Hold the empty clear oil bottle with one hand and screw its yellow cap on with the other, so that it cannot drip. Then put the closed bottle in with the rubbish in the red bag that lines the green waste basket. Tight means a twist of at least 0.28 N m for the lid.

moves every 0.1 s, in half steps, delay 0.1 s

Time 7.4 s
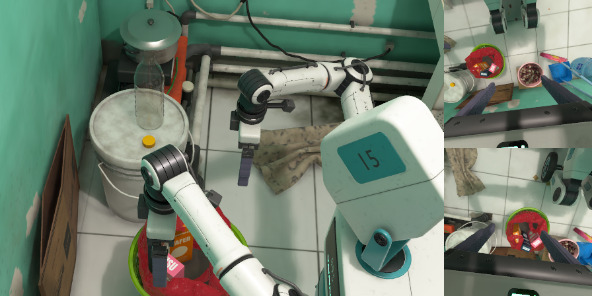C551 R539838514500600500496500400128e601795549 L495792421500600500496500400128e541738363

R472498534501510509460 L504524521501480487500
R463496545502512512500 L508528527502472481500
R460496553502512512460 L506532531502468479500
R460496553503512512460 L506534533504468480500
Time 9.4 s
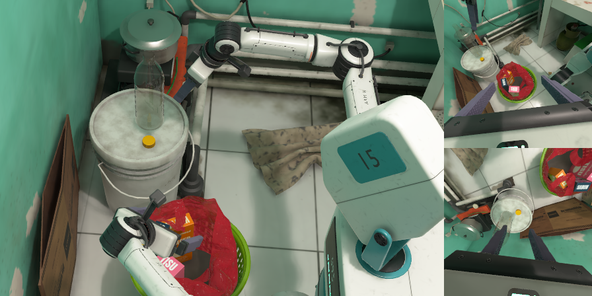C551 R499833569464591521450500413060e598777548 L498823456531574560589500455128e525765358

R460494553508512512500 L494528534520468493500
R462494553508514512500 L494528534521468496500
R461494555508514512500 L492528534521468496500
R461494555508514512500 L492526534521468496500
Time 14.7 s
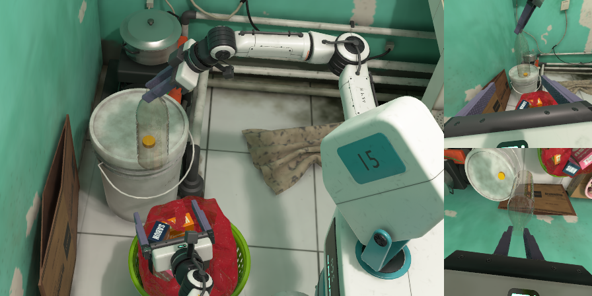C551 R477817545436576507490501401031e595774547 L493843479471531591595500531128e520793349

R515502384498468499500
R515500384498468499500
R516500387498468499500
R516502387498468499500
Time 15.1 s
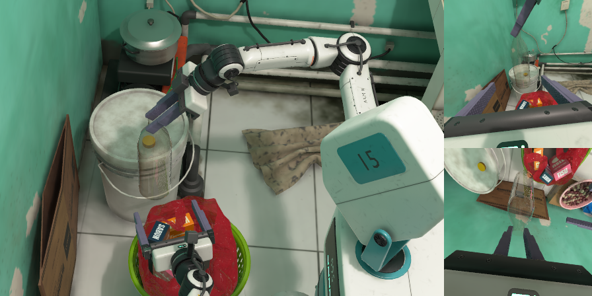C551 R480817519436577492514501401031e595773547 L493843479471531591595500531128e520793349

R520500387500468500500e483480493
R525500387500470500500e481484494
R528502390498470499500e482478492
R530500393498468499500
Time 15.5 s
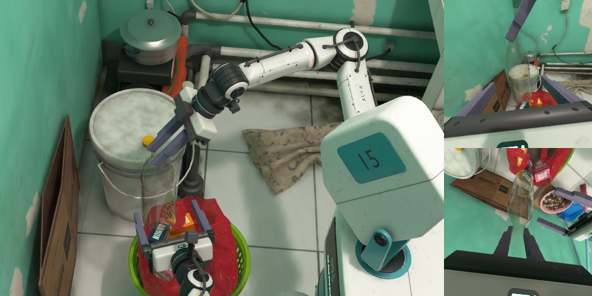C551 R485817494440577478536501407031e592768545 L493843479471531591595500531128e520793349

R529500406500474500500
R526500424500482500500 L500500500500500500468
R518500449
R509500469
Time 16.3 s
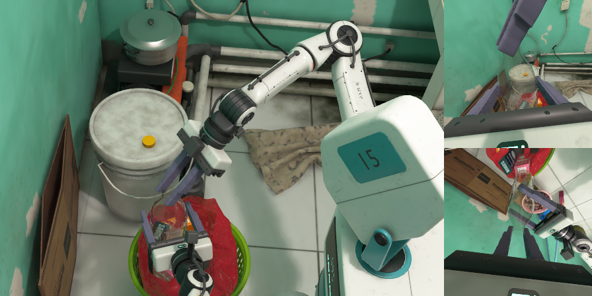C551 R493817470447577465555500416031e586760541 L493843479471531591595500531096e520793349

hold
hold
L500500500500500500496
hold
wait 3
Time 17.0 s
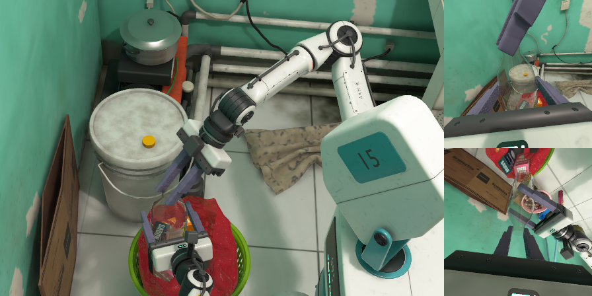C551 R492817470447577465555500416031e586760541 L493843479471531591595500531096e520793349

L500500500500500500496
hold
L500500500500500500496
hold
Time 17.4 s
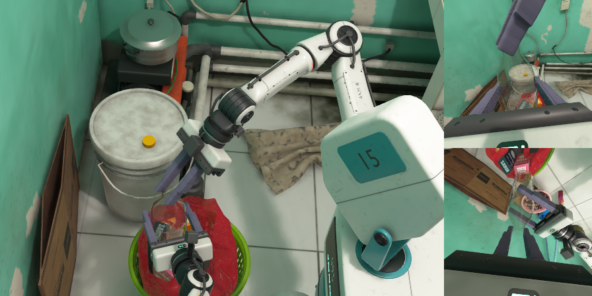C551 R492817470446577465555500416031e586760541 L493843479471531591595500531088e520793349

L500500500500500500496
hold
L500500500500500500505
hold
hold
R500500500500500500530
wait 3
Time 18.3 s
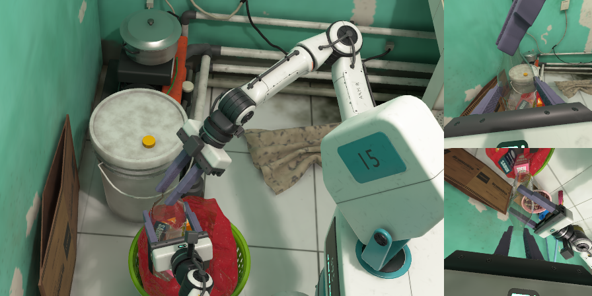C551 R492817470446577465555500416030e586760541 L493843479471531591595500531086e520793349

hold
L500500500500500500505
hold
Re506478492
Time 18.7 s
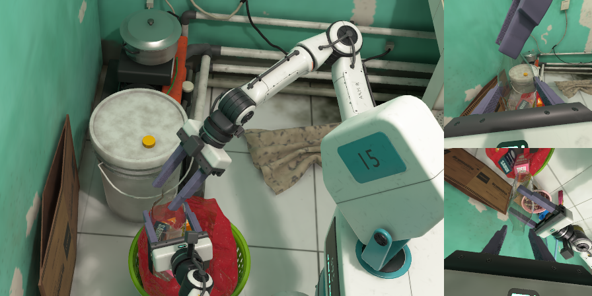C551 R492817470447577465555500416060e586760541 L493843479471531591595500531085e520793349

Re509462484
Re508462482
Re508464482
R505486504
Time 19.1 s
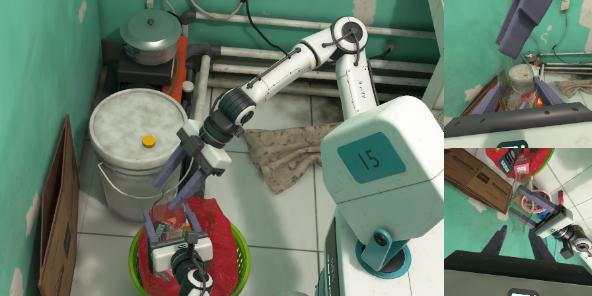C551 R492817470447577465555500416060e588754539 L493843479471531591595500531084e520793349

R509468508
R510456533500504500500
R506450561502510501500
R500466587501514498500
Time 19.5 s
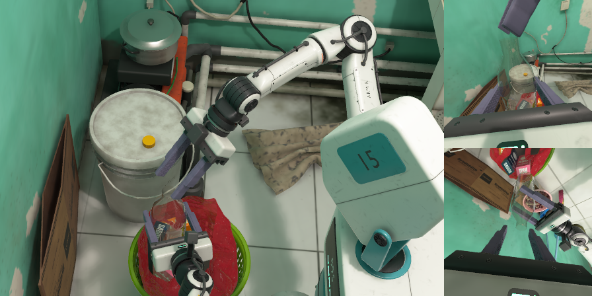C551 R494808477445577467552500414060e595755540 L493843479471531591595500531084e520793349

R489490602501518498500
R483506610501520498500e518554523
R483514610502520496500
R484528608503520497500
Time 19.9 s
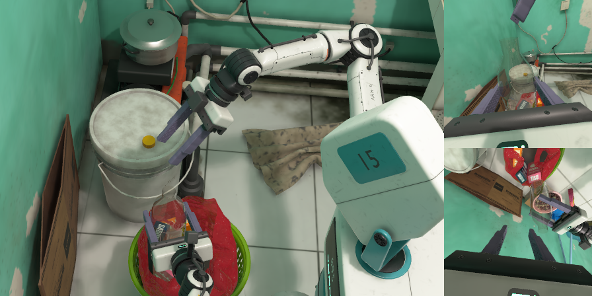C551 R492807497442577473541499409060e599764544 L493843479471531591595500531084e520793349

R486540605503520499500
R486554598501522498500
R487564592502522496500
R487572586503520497500
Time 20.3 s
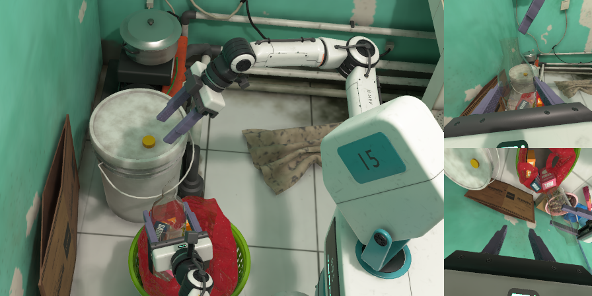C551 R489817519440578482527499404060e601777548 L493843479471531591595500531084e520793349

R490578580503520499500
R491580577501522498500
R490582574502522496500
R491582572503520497500
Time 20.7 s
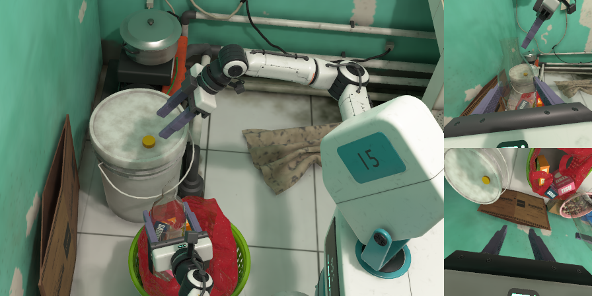C551 R486833536439579492512499401060e600797549 L493843479471531591595500531084e520793349

R491584572503520499500
R490584574501520498500
R491582572501520498500
R491580572501520498500
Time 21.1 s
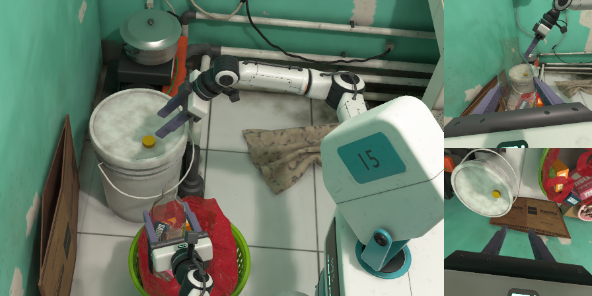C551 R484852552440580501498499400060e599805548 L493843479471531591595500531084e520793349

R491580572501520498500
R489580571503522499500
R490582570503522499500
R488586564500520500500
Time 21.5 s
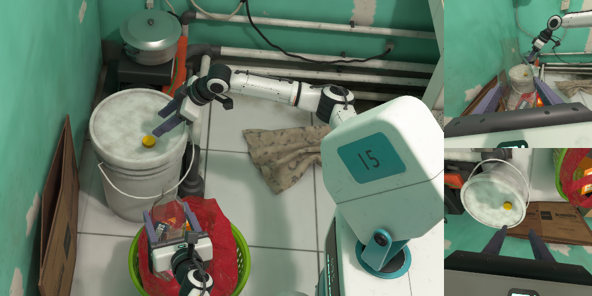C551 R482870568443581510482500402060e595815545 L493843479471531591595500531084e520793349

R485590556500520500500
R481594544501520498500
R479590534501518498500
R482570523502512501500
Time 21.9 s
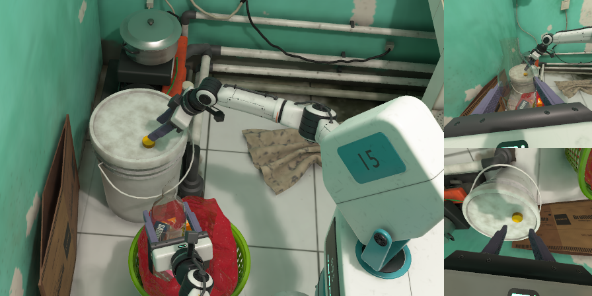C551 R478893580446582518467499406060e582828536 L493843479471531591595500531084e520793349

R487544510502506501500
R492522503
hold
hold
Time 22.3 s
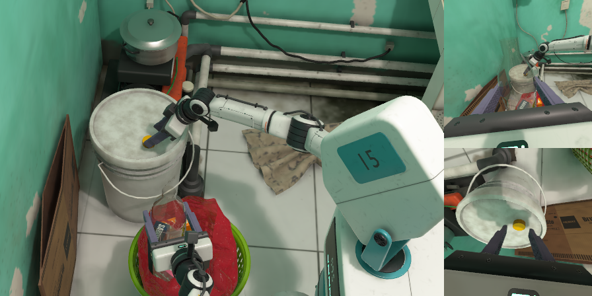C551 R477899581446582520465500406060e578830533 L493843479471531591595500531084e520793349

hold
R495508502
R489516504
R484524502
R481528503
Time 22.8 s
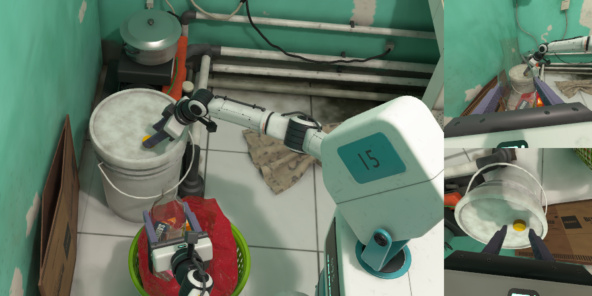C551 R476901582446582520465500406060e576830532 L493843479471531591595500531084e520793349

R486524503
R493514501
hold
hold
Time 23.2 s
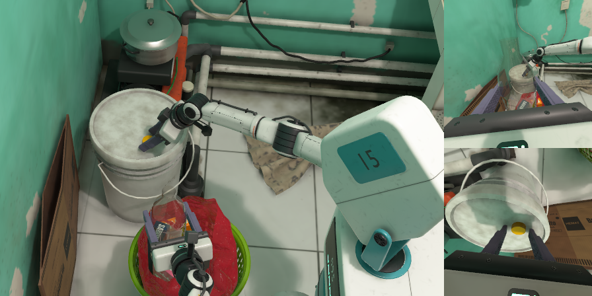C551 R473905582446582520465500406060e569831528 L493843479471531591595500531084e520793349

hold
R500500500500500500471
hold
hold
hold
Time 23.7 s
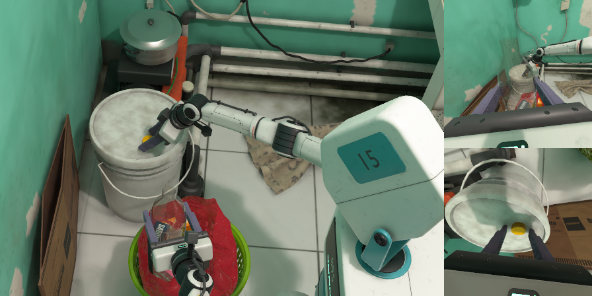C551 R473906582446582520465500406048e569831528 L493843479471531591595500531084e520793349

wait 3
R500500500500500500492
hold
hold
R500482500
R499458497500498500500
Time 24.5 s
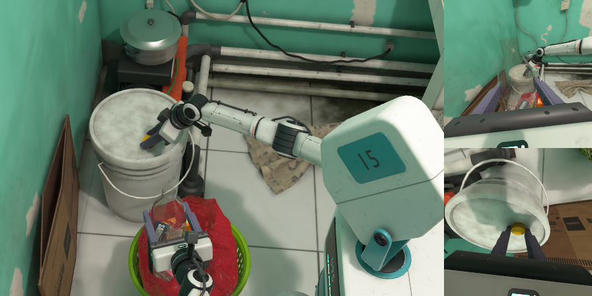C551 R473905582446582520465500406038e569831528 L493843479471531591595500531084e520793349

R502430490500492500500
R502410479500484500500
R506402466500482500500
R509404454498482499500
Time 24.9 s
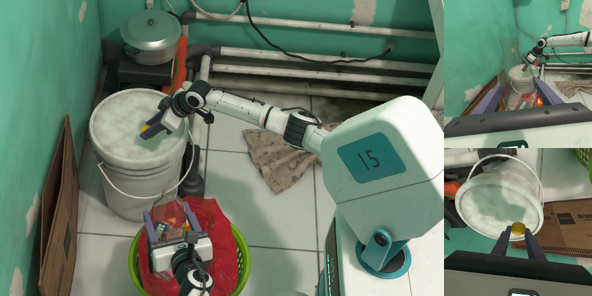C551 R473889579445582517472501404038e576828534 L493843479471531591595500531084e520793349

R511410444498480499500
R512416436498480499500e534464528
R512418431498480499500e531462524
R513420429498480499500
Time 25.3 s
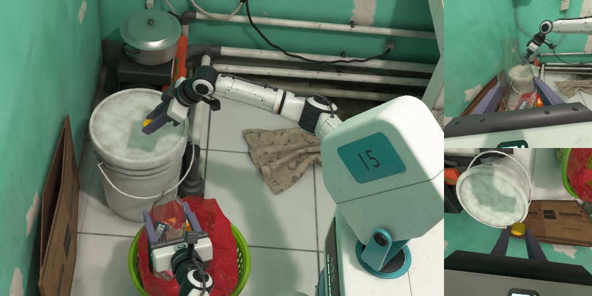C551 R475869566443582509485501401038e585821540 L493843479471531591595500531084e520793349

R513420429498480499500
R512418431498482499500
R512416431498482499500
R512416431498480499500
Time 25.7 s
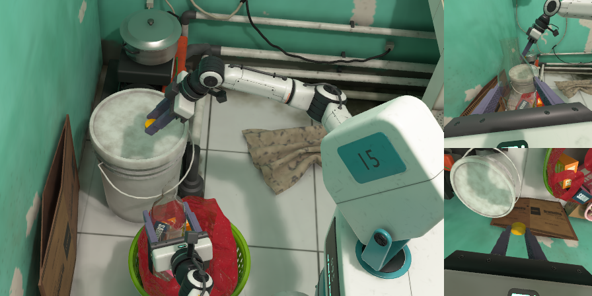C551 R478851551443582501499501400038e589814544 L493843479471531591595500531084e520793349

R512418431498480499500
R513418429498480499500
R513418429498482499500
R514420432500482500500
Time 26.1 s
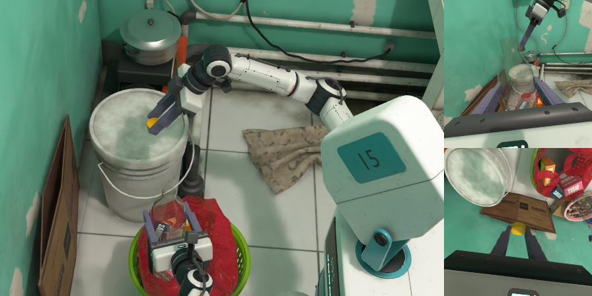C551 R481833536443582493513500401038e588809545 L493843479471531591595500531084e520793349

R513420429499480502500
R514422428497480501500
R514428421498482499500
R516434418500482500500
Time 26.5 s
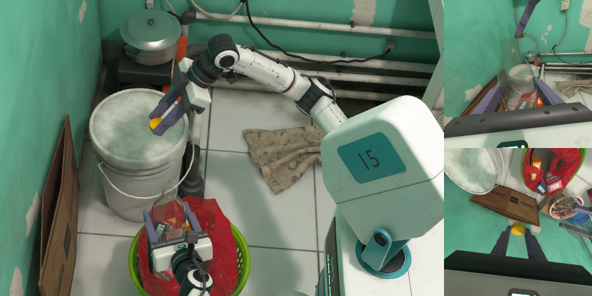C551 R484816520445582484527500404038e581807544 L493843479471531591595500531084e520793349

R517444409500482500500
R519456404498482499500e460478487
R519470399500482500500e466476488
R520482398500480500500e473478491
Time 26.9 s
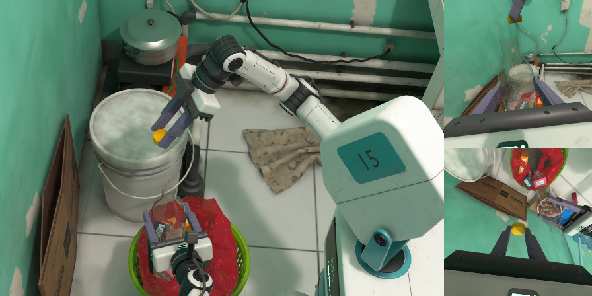C551 R488804500447582478539501408038e570804540 L493843479471531591595500531084e520793349

R521494394498480499500e471486487
R522500398498482499500
R518510412498486499500
R513520434498490499500
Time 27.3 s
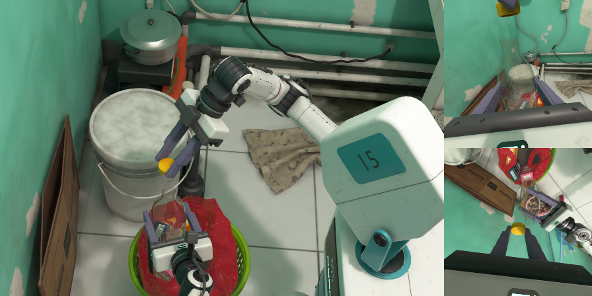C551 R492803477451582471552501414038e562801537 L493843479471531591595500531084e520793349

R508524462 L500500500
R504522486
R501514498
hold
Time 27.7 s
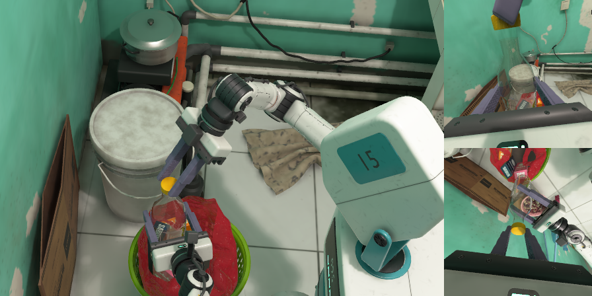C551 R494808470452582469554500416038e560803535 L493843479471531591595500531084e520793349

hold
hold
R499504502
R497510503
R497514501
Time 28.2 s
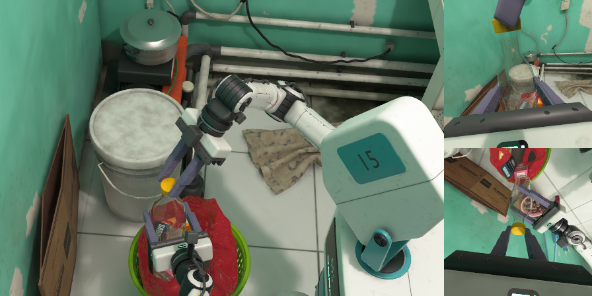C551 R494809471452582469554500416038e560804535 L493843479471531591595500531084e520793349

R500514500
R502516501
R499516502
R499512502
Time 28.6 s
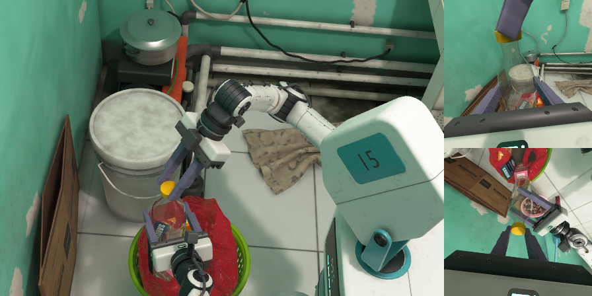C551 R493813471452582469554500416038e562806536 L493843479471531591595500531084e520793349

R500508500
hold
hold
R500500500500500500514
hold
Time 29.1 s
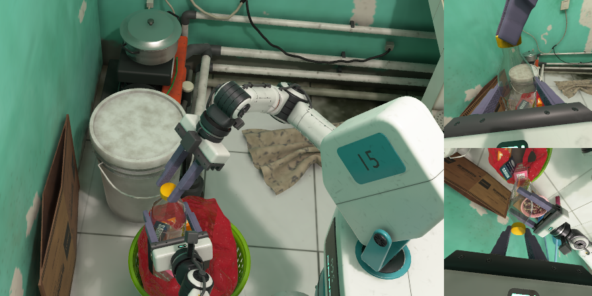C551 R493814471452582469554500416038e563806536 L493843479471531591595500531084e520793349

hold
hold
hold
R500502500505492493500
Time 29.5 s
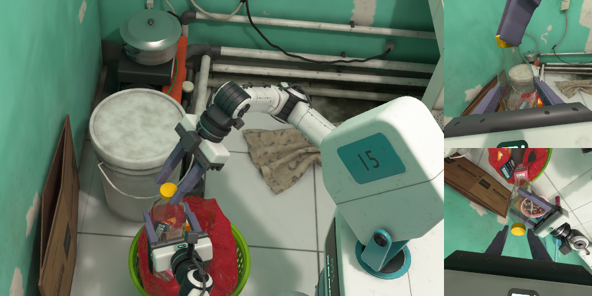C551 R493814471452582469554500416052e563806536 L493843479471531591595500531084e520793349

R502502501510484487500
R503502499513480484500e467478481
R503502499516476483500e470466485
R503502499517474481500e467460481
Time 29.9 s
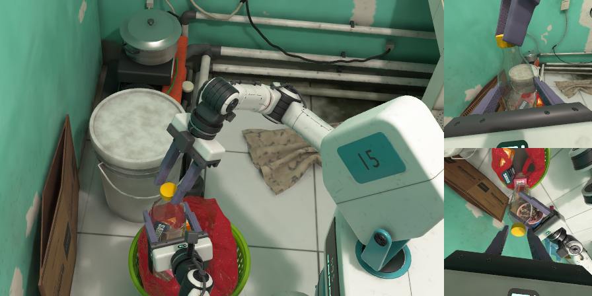C551 R494814471464588470564500423052e558804534 L493843479471531591595500531084e520793349

R504502502517476481500e467460480
R504502502518476484500e468458478
R502502501520474484500e469458476
R502502501522474485500e470460474
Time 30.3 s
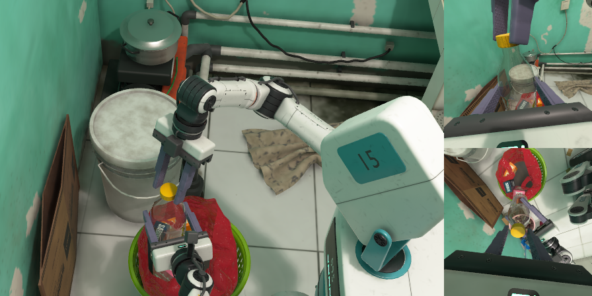C551 R495815471482596477578500438052e551795529 L493843479471531591595500531084e520793349

R503500503521476487500e475460472
R503502503523476488500e475460472
R501502503522476490500e479462473
R501500503518480493500e485464478
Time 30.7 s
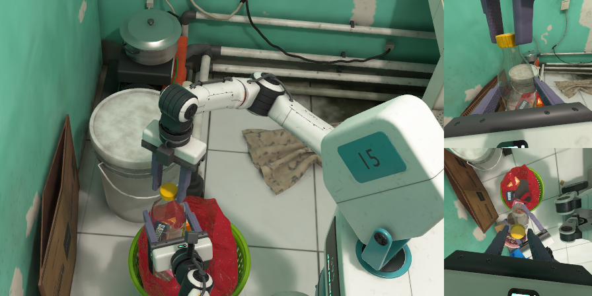C551 R495815471496600492589500454052e545786523 L493843479471531591595500531084e520793349

R501500503513482495500e493468486
R500500500508472497500e499472493
R500498500503456499500e511466505
R500500500500432500500e517454507
